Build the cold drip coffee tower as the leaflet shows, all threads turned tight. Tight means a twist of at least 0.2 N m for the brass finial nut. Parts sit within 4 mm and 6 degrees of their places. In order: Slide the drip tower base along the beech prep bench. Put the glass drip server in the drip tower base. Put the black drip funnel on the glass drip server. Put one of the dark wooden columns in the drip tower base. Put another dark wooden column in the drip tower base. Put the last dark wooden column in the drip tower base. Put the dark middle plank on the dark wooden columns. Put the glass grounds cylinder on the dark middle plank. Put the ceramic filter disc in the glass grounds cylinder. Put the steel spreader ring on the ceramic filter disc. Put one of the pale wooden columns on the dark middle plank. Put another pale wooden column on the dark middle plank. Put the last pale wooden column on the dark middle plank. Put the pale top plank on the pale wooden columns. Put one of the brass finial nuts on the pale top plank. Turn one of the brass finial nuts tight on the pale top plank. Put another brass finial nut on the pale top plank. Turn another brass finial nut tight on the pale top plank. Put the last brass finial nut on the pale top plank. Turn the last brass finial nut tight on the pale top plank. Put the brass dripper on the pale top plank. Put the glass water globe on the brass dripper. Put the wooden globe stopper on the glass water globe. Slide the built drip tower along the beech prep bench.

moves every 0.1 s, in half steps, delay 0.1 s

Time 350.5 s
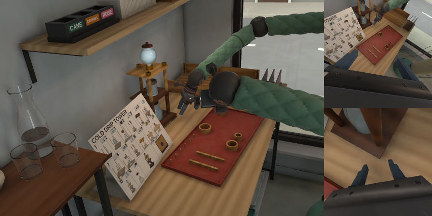C529 R506722636455589495488500599065e632627702 L533625475497564577600500503110e650606381

R547458502500508500500
R558442491500512500500
R567432478500516500500
R573426476498518499500
R573424476498520499500
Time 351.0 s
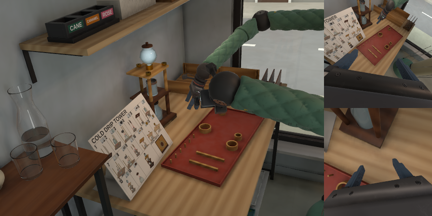C529 R521707633454589500499500600081e639619712 L533625475497564577600500503110e650606381

R569428479500518500500
R555442482500514500500
R539460488499510497500
R522478494499506497500
hold
